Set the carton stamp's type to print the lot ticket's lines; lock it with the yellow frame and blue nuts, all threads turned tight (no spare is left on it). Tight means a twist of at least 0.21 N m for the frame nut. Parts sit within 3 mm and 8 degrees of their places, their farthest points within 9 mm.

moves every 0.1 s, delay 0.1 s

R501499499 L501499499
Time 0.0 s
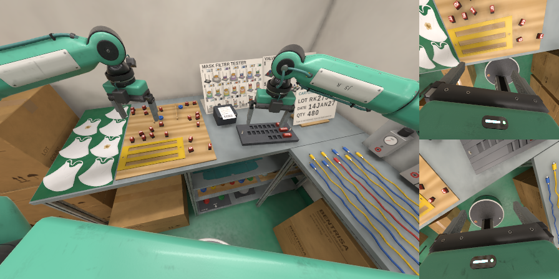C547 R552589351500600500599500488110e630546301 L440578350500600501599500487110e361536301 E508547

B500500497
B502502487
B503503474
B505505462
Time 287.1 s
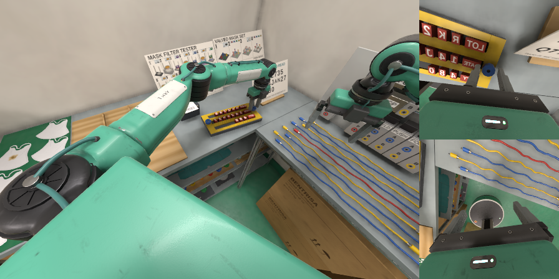C551 R593584324500600500588500452110e645544248 L563627412500600501582500557041e487559358 E529551

L499499498500486500500
hold
hold
hold
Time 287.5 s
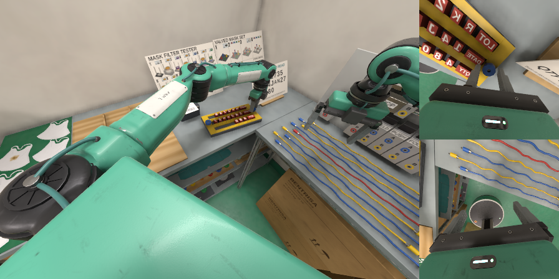C551 R593586324500600500588500452110e645545248 L563628411500600500564500577041e487560358 E529551

L499499500500501500460
L499499500500503500500
L499499499500514500500
L500499500501529499500
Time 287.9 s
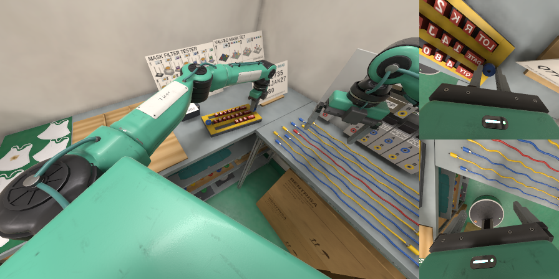C551 R593585324500600500588500452110e646545248 L563628412499600500567501574030e488560357 E529551

L500499500500545499500
L500499500500555499500e506502497
L499499500500560499500
L499499500500561499500
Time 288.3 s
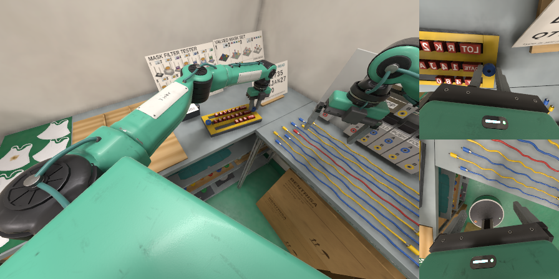C551 R593585324500600500588500452110e646545248 L563628412499600500599501516030e488560357 E529551

L499499500500561498500
L499499500500561498500e503502499
L499499500500561498500
L499499500500561499500
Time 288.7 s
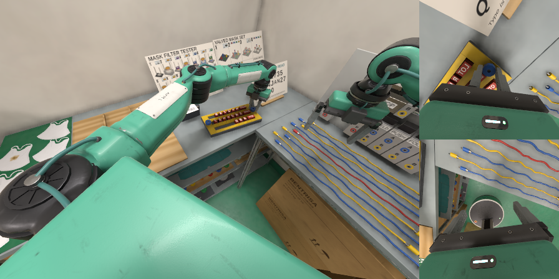C551 R593586324500600500588500452110e646545248 L563629412499600500574501433030e488561358 E529551

L498499500499561499500
L498498500499561499500e505501498
L498498500499561499500
L498498500500561499500
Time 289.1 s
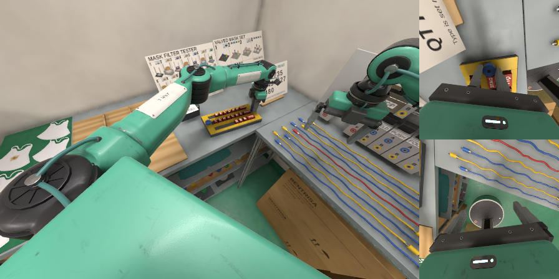C551 R593586324500600500588500452110e646545248 L564629411500600500494500400030e487562358 E529551

L498498501500561500500
L498498501500561500500e507501496
L498498501500561499500
L498498501501560499500
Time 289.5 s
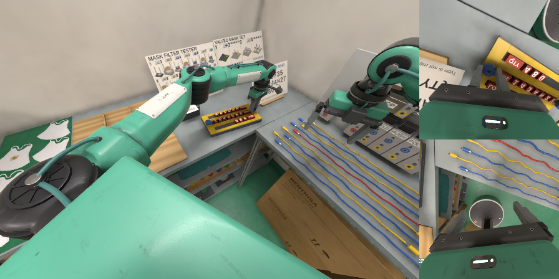C551 R593585324500600500588500452110e646545248 L563629411500600500418500442030e487562358 E529551

L498498501501561499500e505501499
L498498501501559499500
L498498501501550499500
L499498501500539499511
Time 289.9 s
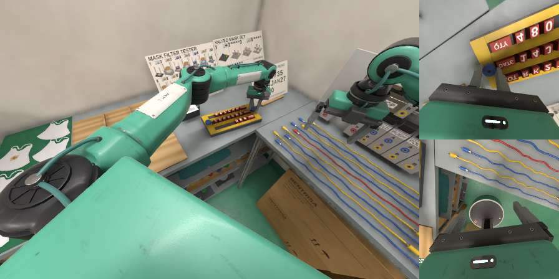C551 R593585324500600500588500452110e645545248 L563629411499600500403499524030e487562358 E529551

L499498501500523499500
hold
L498499499
L498498499500498499500
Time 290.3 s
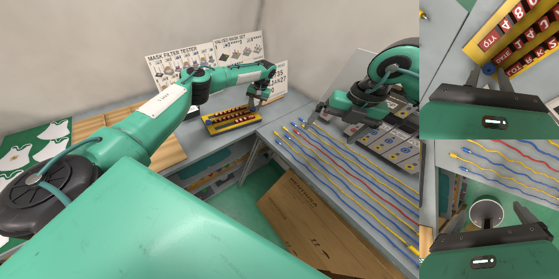C551 R593586324500600500588500452110e645545248 L563628412499600500413499550041e487563357 E529551

L499498499500486499500
L499499498500472500500e505499497
L499500498500457500500
L499498499500447500500
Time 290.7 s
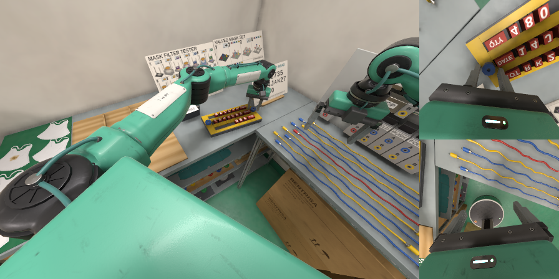C551 R593586324500600500588500452110e646545248 L563628412500600500401500514041e487562358 E529551

L499499499500443501500e508501496
L498499499500442501500
L499498499501442500500
L499498499500442500500
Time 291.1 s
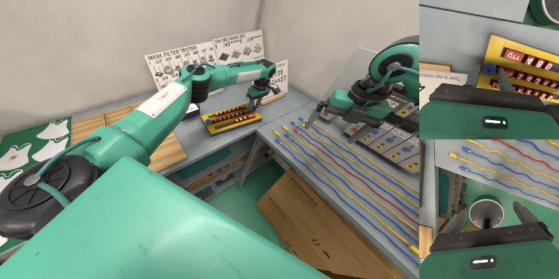C551 R593585324500600500587500452110e645544248 L563627412500600500424500435041e487561358 E529551

L499499498500441500500e507500497
L499499498500441501500
L499499499500442501500
L499500498500442500500e507502498
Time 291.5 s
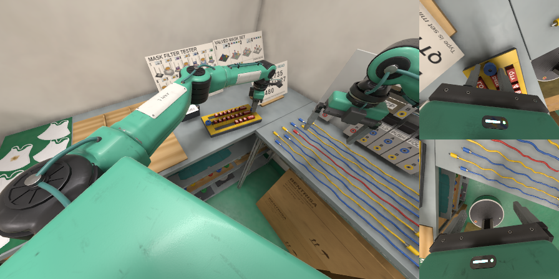C551 R593586324500600500588500452110e646545248 L563629412500600500500500400041e488562357 E529551

L498499499500442500500
L498498499500443500500
L498498499500452500500
L499499499500463500500e507500497
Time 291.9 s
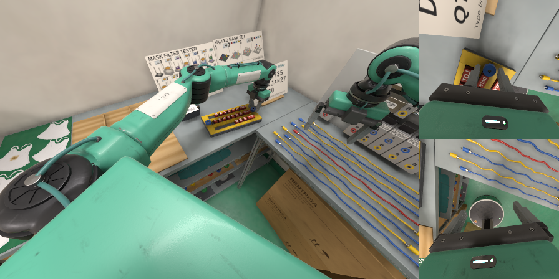C551 R593586324500600500588500452110e646545248 L564628412500600500567500426041e487561358 E529551

L499499499500479500500
hold
L498499499500499500500
hold
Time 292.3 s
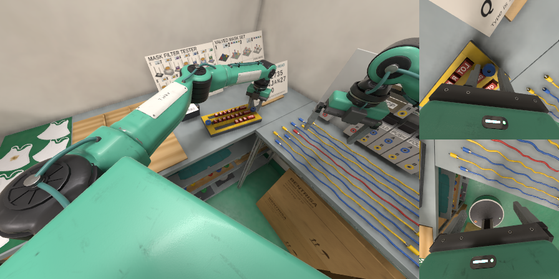C551 R593586324500600500588500452110e646545248 L564628412500600500584500445041e488561357 E529551

L498499498500500500460
hold
L498499498500503500500
L497499498500515500500
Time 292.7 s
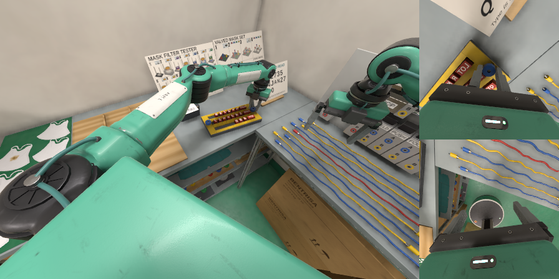C551 R593586324500600500588500452110e645545248 L563629412500600500584500445031e487561357 E529551

L497499498500529500500
L497499498500544500500
L497499498500555500500e504503497
L497499499500560500500
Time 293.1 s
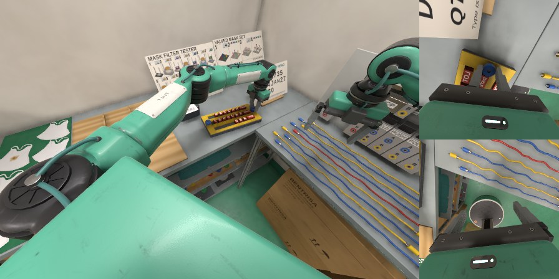C551 R593586324500600500588500452110e645545248 L563629411500600500548500412031e487561358 E529551

L497499499500560500500
L497499499500560500500e504502497
L496499500500559500500
L496499500500548500500
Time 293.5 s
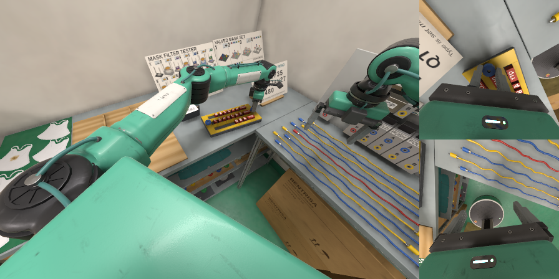C551 R593586324500600500588500452110e645545248 L564628411500600500454500411031e487562358 E529551

L496499500500536500500
L497499501500526500500
L497499501500519500500
L497499501500516500500e506499497
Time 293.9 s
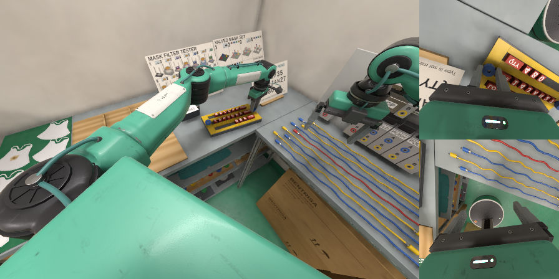C551 R593585324500600500588500452110e645545248 L564629411500600500424500436031e487562358 E529551

L497499501501516500500
L497499501501516500500
L497499501501516500500
L497499501501516500500
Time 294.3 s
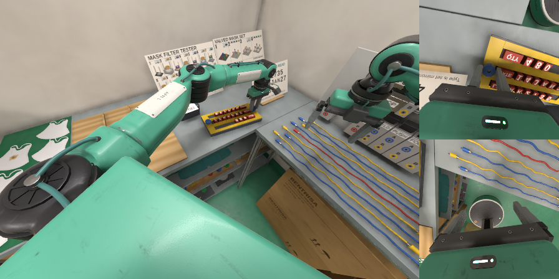C551 R593584324500600500588500452110e645544248 L563628411500600500410500457031e487561358 E529551

L497499501500515500500
L497499501500512500500
L499499499500495500500
hold
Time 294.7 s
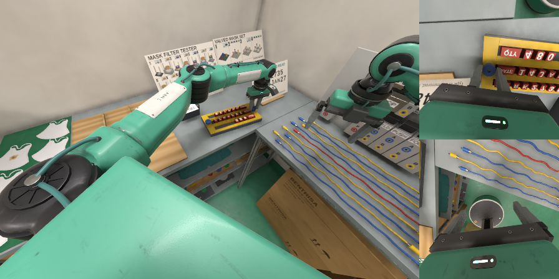C551 R593585324500600500588500452110e645544248 L563628411500600499405500469031e487561358 E529551

hold
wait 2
L498499498501503500500
L498499498501507500500
hold
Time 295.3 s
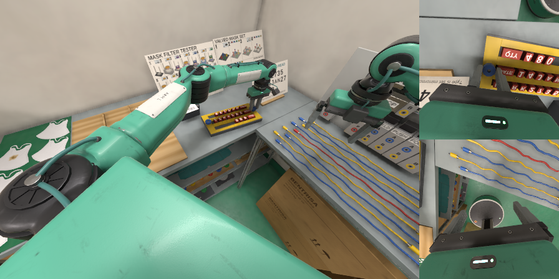C551 R593585324500600500588500452110e645544248 L563628411500600500407500464031e486561358 E529551

L499499498
L499499498499502499500
hold
hold
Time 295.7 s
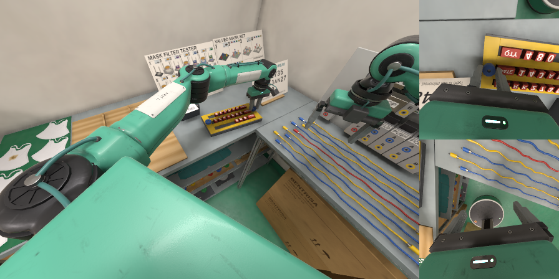C551 R593585324500600500588500452110e645544248 L563628411500600500405500467031e487561358 E529551

L499499498500501500513
hold
hold
hold
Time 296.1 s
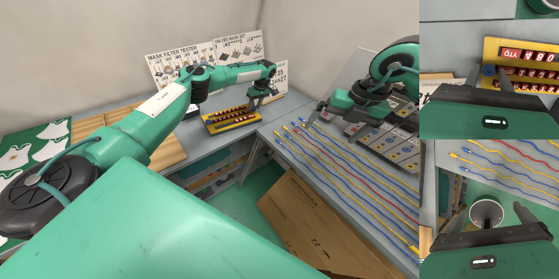C551 R593585324500600500588500452110e645544248 L563628411500600499405500468044e487561358 E529551

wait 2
L498496499
L498492499
L499482499
L498471498500500500536
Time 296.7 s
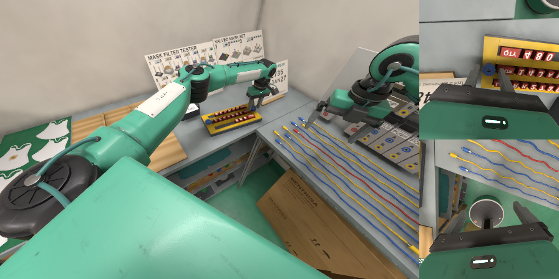C551 R593585324500600500588500452110e645544248 L563626411500600499405500469044e486560358 E529551

Re499502502 L497460494e496478502
L495454490
L493452484
L491455479
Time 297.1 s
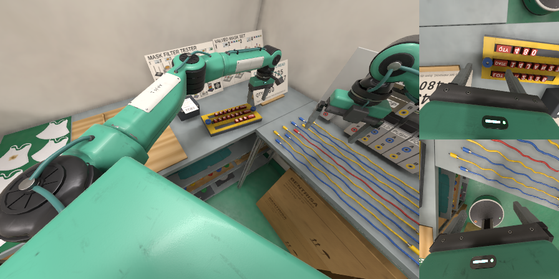C551 R593584324500600500588500452110e645544248 L563611409500600500405500468080e483552359 E529551

L491465478
L492477481500500500500e487486502
L494488487
L497495493
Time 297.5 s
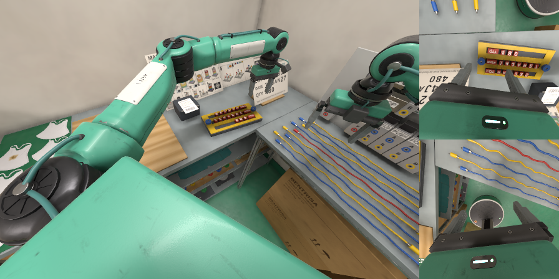C551 R593584324500600500588500452110e646544248 L560596401500600500405500468080e474543362 E529551

L499498497
hold
hold
hold
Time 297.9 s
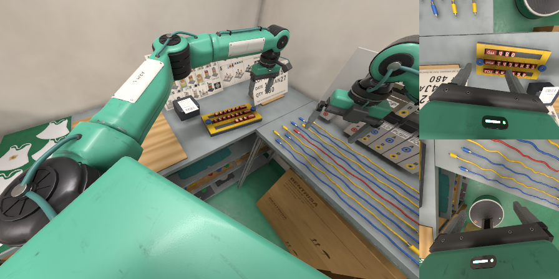C551 R593585324500600500588500452110e645544248 L559595399500600500405500468080e473542362 E529551

hold
hold
hold
hold
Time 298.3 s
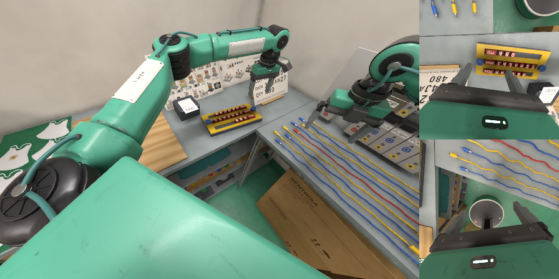C551 R593584324500600500588500452110e646544248 L559595399500600500405500468080e473542362 E529551

hold
hold
hold
hold
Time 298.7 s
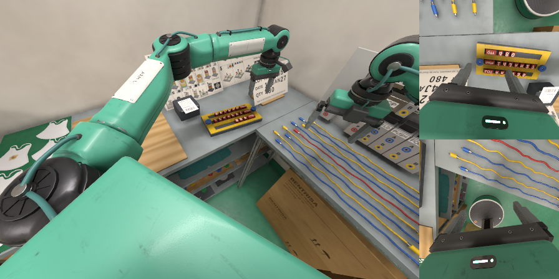C551 R593584324500600500588500452110e645544248 L559595399500600500405500468080e473542362 E529551

done
